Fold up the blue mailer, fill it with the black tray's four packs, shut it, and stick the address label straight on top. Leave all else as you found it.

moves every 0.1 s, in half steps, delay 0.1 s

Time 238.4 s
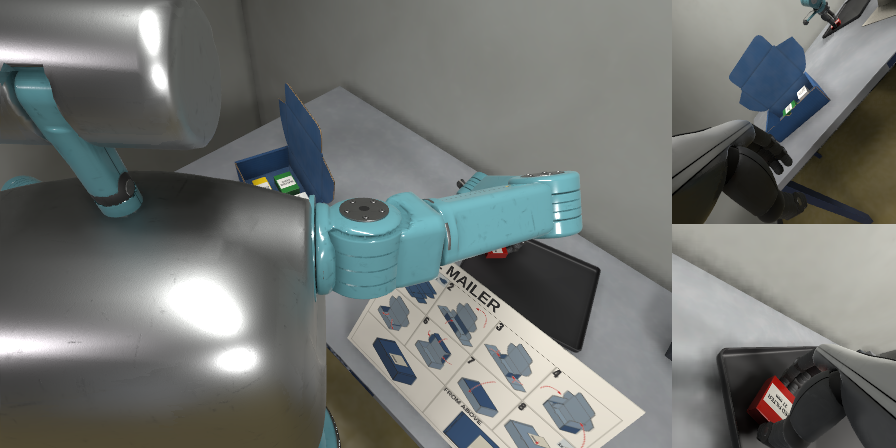C552 R602705394500599490600500502046t515515624i521576625m504576626e575608344 L389675390501598519426513435036t515479624i521427626m504428625e340654306

Ri500487498m500493499
Rm500493499
hold
hold
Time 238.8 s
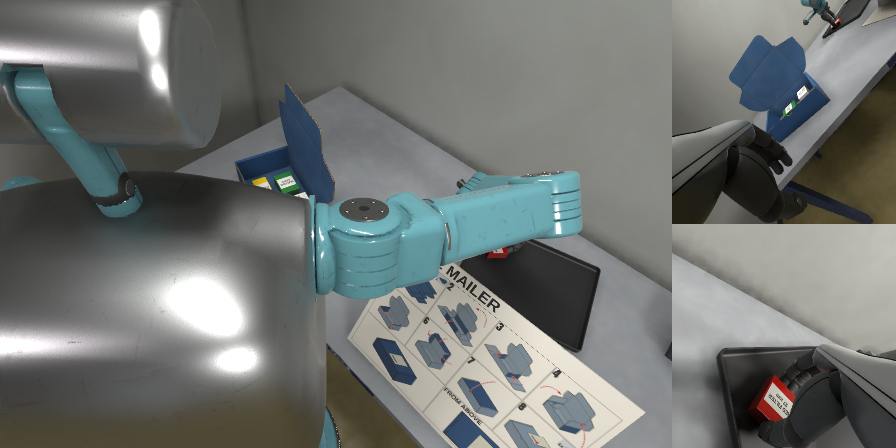C552 R602705394500599490600500502045t515516624i521575625m504576625e575608344 L389675390501598519426513435036t515479624i521427626m504428625e340654306

R500468500
R500434500
R494410500500498500500
R480406501500492500500
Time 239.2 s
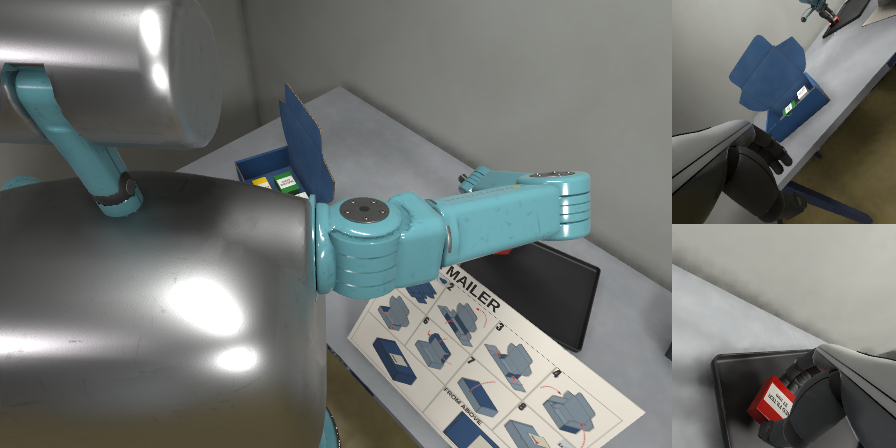C552 R603699394500599490600500502045t515516624i521575625m504576625e577605341 L389675390501598519426513435036t515479624i521427626m504428625e340654306

R450422504498482502500
R420444508496472502500
R402466510496466502500
R394482509496464504500
